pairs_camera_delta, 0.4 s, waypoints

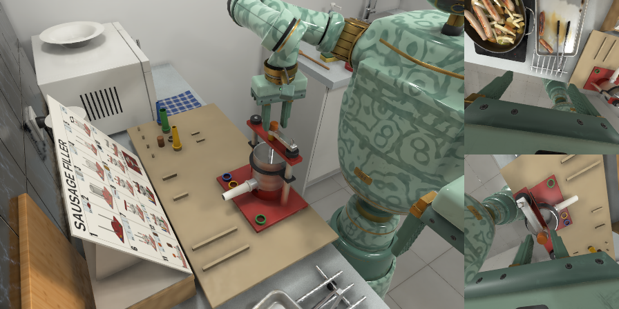R 101 -74 717, 1 75 66, -96 18 -19, 35. L 229 142 314, 1 74 67, -48 -58 65, 110. Base. Camera 730, -1 -74 -67

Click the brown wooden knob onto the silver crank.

R: position x=-1 y=-12 z=-10 rotation rx=-0.1 ry=+0.0 rz=+0.0 | L: position x=+0 y=+0 z=+0 | base forward=+0 left=+0 turn_left=+0.0
